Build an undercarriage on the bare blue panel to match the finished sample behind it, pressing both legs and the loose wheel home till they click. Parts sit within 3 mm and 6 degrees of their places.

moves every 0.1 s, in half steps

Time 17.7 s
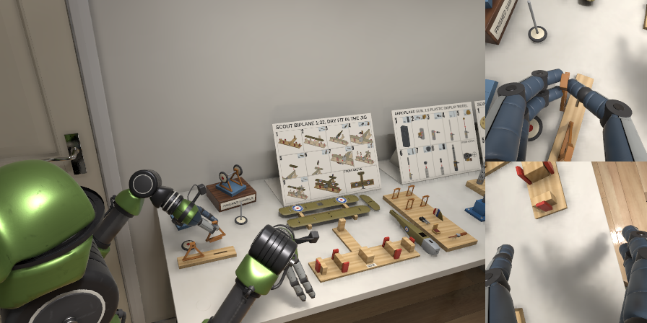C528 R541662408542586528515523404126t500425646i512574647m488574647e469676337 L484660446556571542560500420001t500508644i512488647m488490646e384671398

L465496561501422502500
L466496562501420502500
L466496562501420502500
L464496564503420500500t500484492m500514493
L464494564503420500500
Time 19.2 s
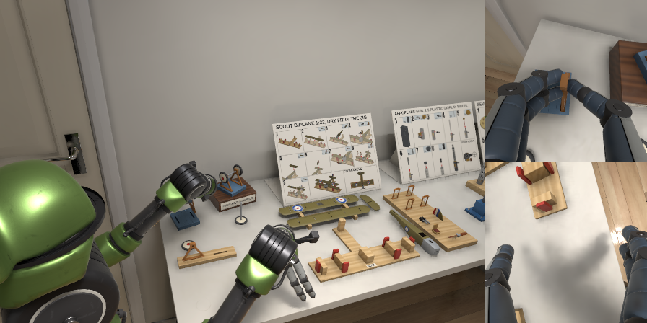C528 R541663408542586528515523404126t500425646i512574647m488574647e469676337 L464661481462571559586504551001t500508644i512488647m488490646e402660403

Lt500485493i500517492
L497504500
hold
hold
hold
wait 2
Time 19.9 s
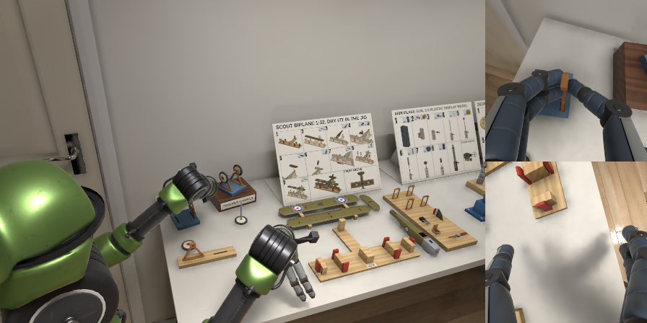C528 R541663408542586528515523404126t500425646i512574647m488574647e469676337 L464662482460571559585504553001t500508645i512489646m488491646e403660403

L498504501
L500512500500498500500
L500516500
L499518498
L499516498
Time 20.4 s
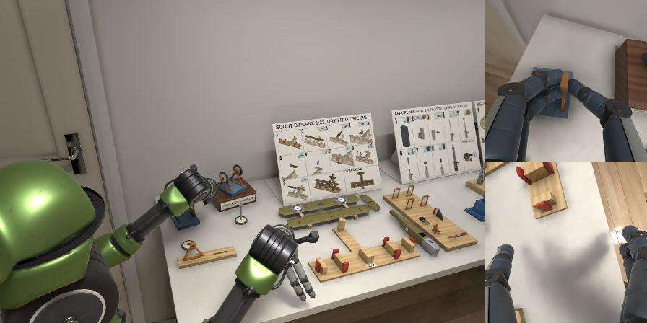C528 R541663408542586528515523404126t500425646i512574647m488574647e469676337 L464665482460571558584504554001t500508645i512489646m488491646e402660403

L499516498
L497516500
L497514500
L497510500
hold
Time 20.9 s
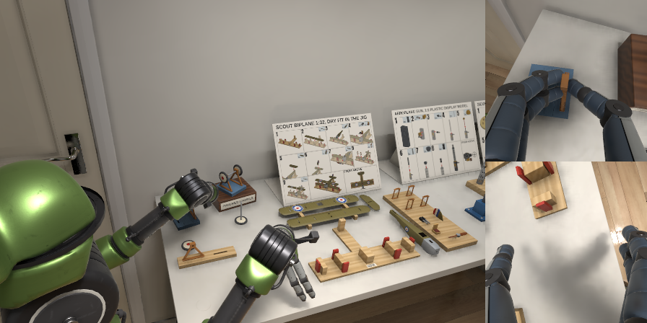C528 R541663408542586528515523404126t500425646i512574647m488574647e469676337 L464668482460571558584504554001t500508645i512489646m488491646e401661402

hold
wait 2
Lt500492497i500508497m500507497
Lt500499500i500501500m500501500
Lt500501500i500499500m500499500
Lt500503500i500497500m500497500
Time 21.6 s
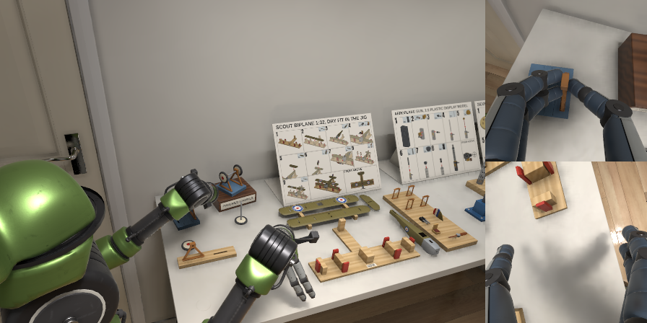C528 R541663408542586528515523404126t500425646i512574647m488574647e469676337 L464668482460571558584504554004t500510646i512488647m488489646e401661402

Lt500503499i500496499m500496499
Lt500509500i500492500m500492500
Li500494500m500494500
Li500497500
Lt500503500
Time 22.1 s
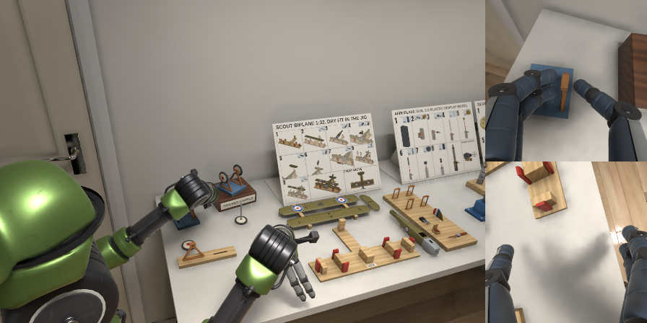C528 R541663408542586528515523404126t500425646i512574647m488574647e469676337 L464668482460571558584504554020t500519645i512481647m488482646e401661402

Lm500499500
L497492500
L495478504502502499500
L492462506503506497500
L492450509503508495500
L496450511503508495500
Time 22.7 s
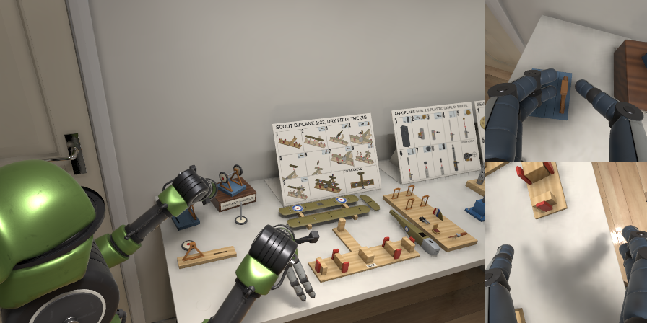C528 R541663408542586528515523404126t500425646i512574647m488574647e469676337 L464664483462570560585503552021t500520645i512481646m488481646e401661403

L506458513502508496500
L512476514
L513494513
L509510508
L505518503
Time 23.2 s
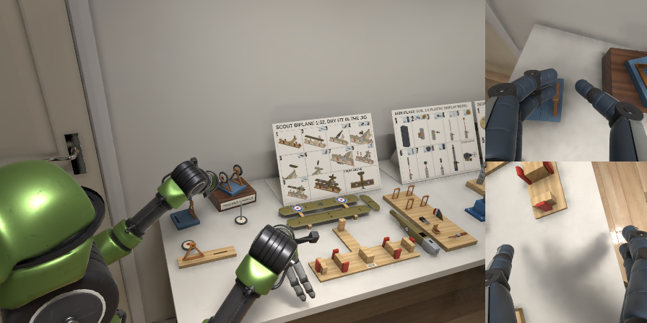C528 R541663408542586528515523404126t500425646i512574647m488574647e469676337 L466660485465571562587501549021t500520645i512481646m488481646e403659405

L501520502
L500524500m500499501
L500526500
L500524500499500498500m500497502
Lm500497502
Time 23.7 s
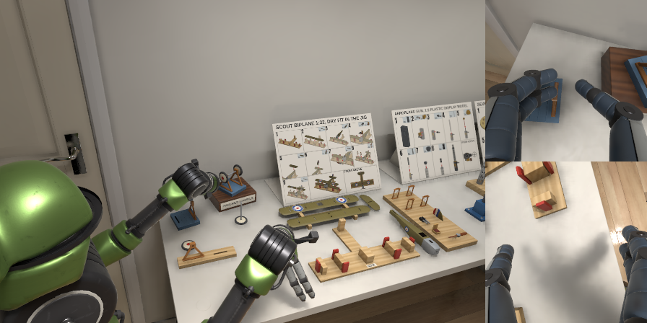C528 R541662407543586528515524404126t500425646i512574647m488574647e469676337 L466661486465570562587501549021t500520645i512481646m488482645e403659405

Lm500498503
Lm500498503
hold
Lm500499503
L497520500
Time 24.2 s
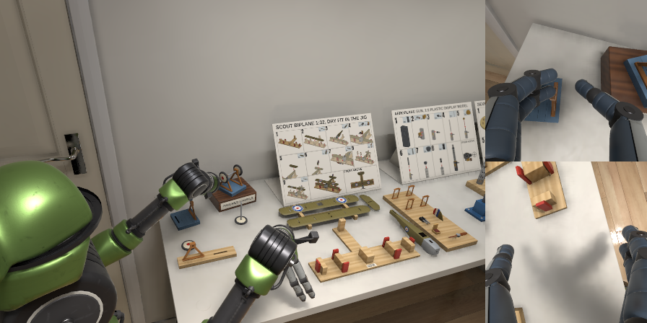C528 R541662407542586528515524404126t500425646i512574647m488574647e469676337 L466660486465570562587501549022t500520645i512481646m488480646e403659405

L496512498m500500503
L496498498t500501500i500499500m500499503
L496482498m500498503
L495470488500510497500
L494464468502530499500t500501500m500498501
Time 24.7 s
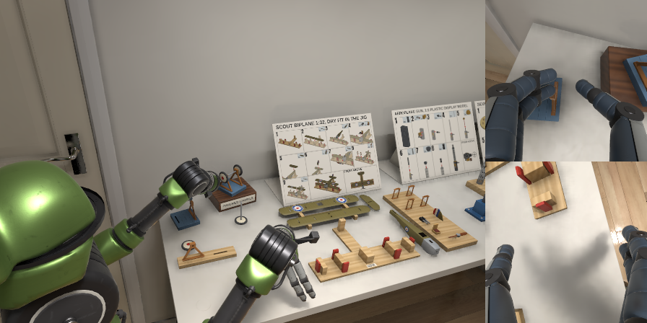C528 R542663408542586527515523404126t500425646i512574647m488574647e469676337 L467659485465571562588501548024t500521645i512480646m488479649e403659405

L494468443502550499500m500501498
L496480423502566499500
L496488414500576500500
L498494410500582500500m500500499
L497496409500584500500
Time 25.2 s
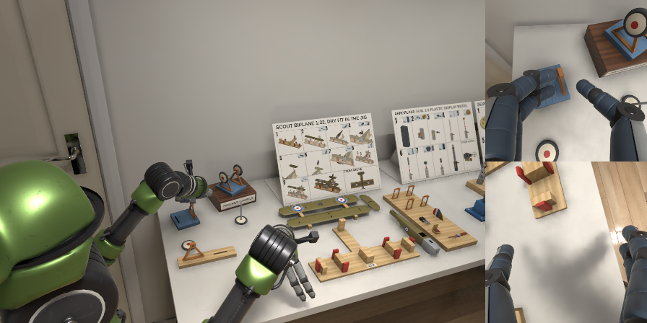C528 R541662408542586528515524404126t500425646i512574647m488574647e469676337 L467655472493571571600501509024t500521645i512480646m488480647e393667398

L497498409500584500500
L495498410499584498500
L497498412499584498500
L498498413499584498500
L499498412500586500500
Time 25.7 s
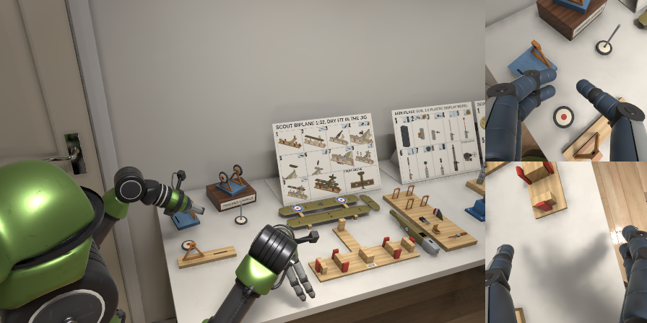C528 R541662408542586528515524404126t500425646i512574647m488574647e469676337 L468655455532570563589500454024t500521645i512480646m488480647e380674394

L499498415500586500500
L499498415498586501500
L499498418497582500500
L500498425497574500500
L500502438497562500500
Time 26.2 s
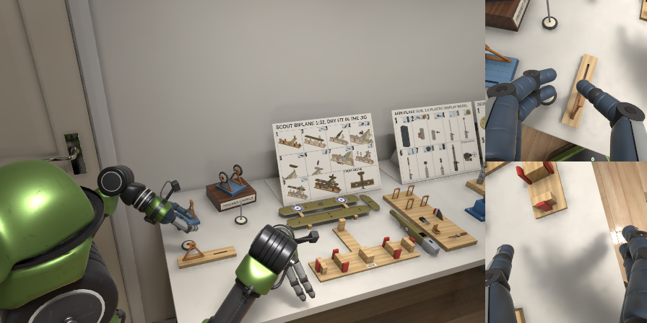C528 R541662408542586528515523404126t500425646i512574647m488574647e469676337 L469654438561570537552500414024t500521645i512480646m488480647e376675395

L500510456498546501500
L501514473500528500500
hold
L498506494500506500500
hold
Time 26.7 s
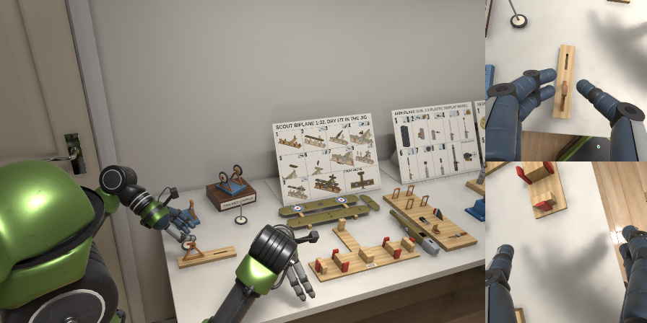C528 R541662408542586528515523404126t500425646i512574647m488574647e469676337 L469656432567570524533500406024t500521645i512480646m488480647e376675395

hold
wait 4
L500500500
hold
hold
hold
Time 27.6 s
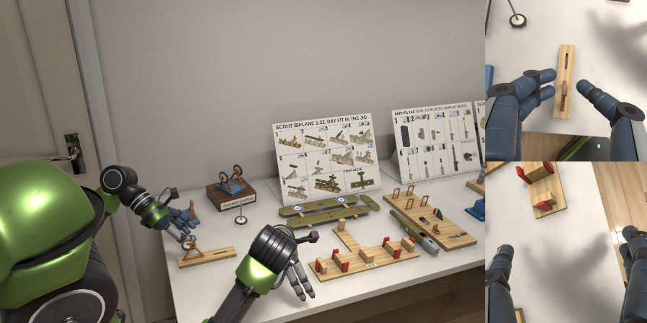C528 R541662408542586528515523404126t500425646i512574647m488574647e469676337 L469656432567571523533500405024t500521645i512480646m488480647e376675395

L497498500
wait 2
L497514500
L499530498
L499548498498502501500
L499556498
L497554500
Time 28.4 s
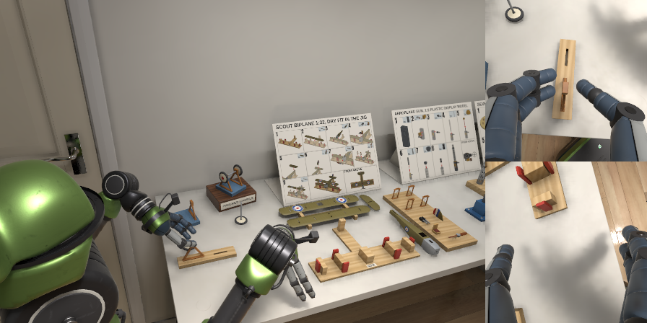C528 R541662408542586528515523404126t500425646i512574647m488574647e469676337 L469662432567571522532500405024t500521645i512480646m488480647e373676393

L497546500
L497530500
hold
hold
Lt500496500i500504500m500504500
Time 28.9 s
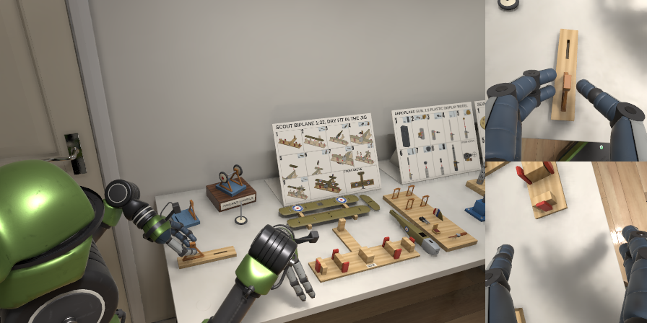C528 R541662408542586528515523404126t500425646i512574647m488574647e469676337 L469668432567571522532500405024t500521645i512480646m488480647e371677391

Lt500495500m500505500
Li500504500m500505500
Lt500495500i500505500m500505500
Lt500495500m500505500
Lt500495500i500505500m500505500
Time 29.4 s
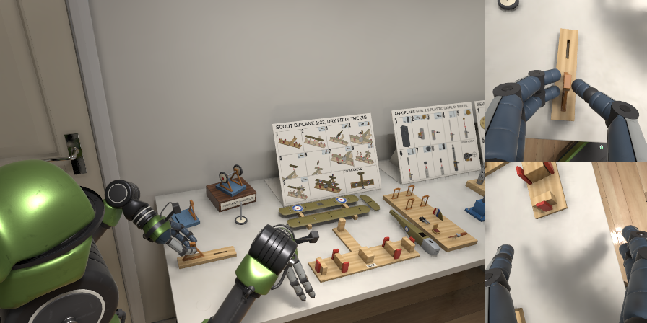C528 R541662408542586528515523404126t500425646i512574647m488574647e469676337 L469668432567571522532500405011t500515645i512486646m488486647e371677391

Lt500495500i500505500m500505500
Lt500495500i500505500m500505500
Lt500500501i500502500m500505500
Lt500499500m500501500
Lt500492496i500506497m500505497
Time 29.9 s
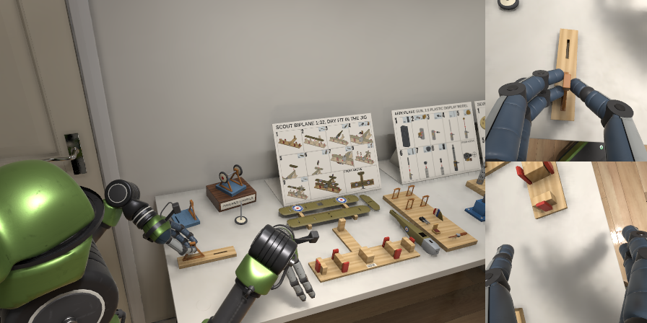C528 R541662408542586528515523404126t500425646i512574647m488574647e469676337 L469668432567571522532500405005t500512646i512489647m488491647e371677391

Lt500484492i500511495m500510495
Lt500480489i500515493m500514493
hold
Lt500483491
hold
hold
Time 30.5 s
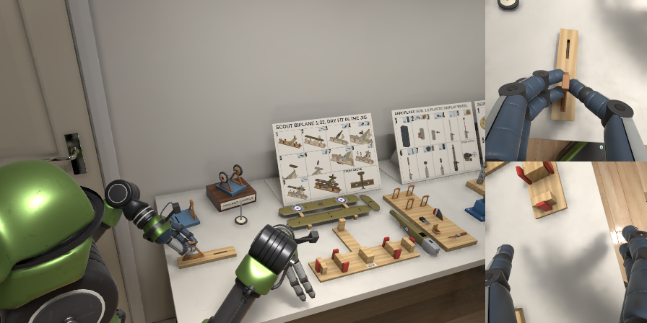C528 R541662408542586528515523404126t500425646i512574647m488574647e469676337 L469668432567571522532500405001t500509644i512490646m488492646e371677391

L496482498
L497466500500498500500
L493452511500484500500
L488450523500468500500
L482462538500450500500
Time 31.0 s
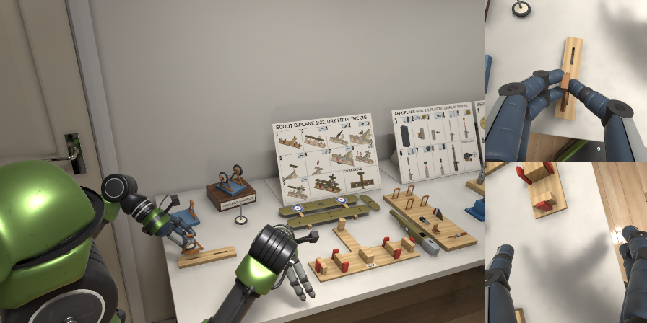C528 R541663408542586528515523404126t500425646i512574647m488574647e469676337 L468662434564571528541500409001t500509644i512490646m488492646e372676393

L479478549501436502500
L477490556501428502500
L476494559503422500500
L475494560503420500500
L475494560503420500500
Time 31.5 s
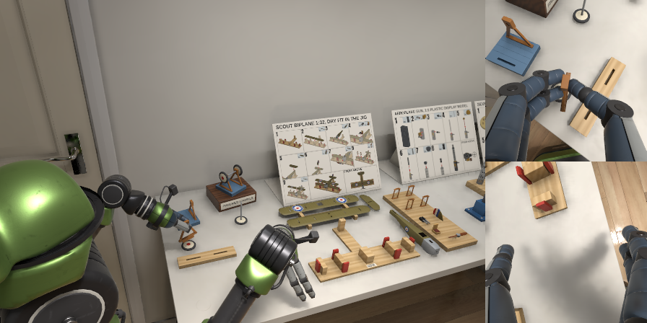C528 R541662408542586528515523404126t500425646i512574647m488574647e469676337 L464660446542572555579501438001t500509644i512490646m488492646e372677390

L476496562503420500500
L476496562503420500500
L476496562503422500500
L477496563501422502500
L477496563501420502500
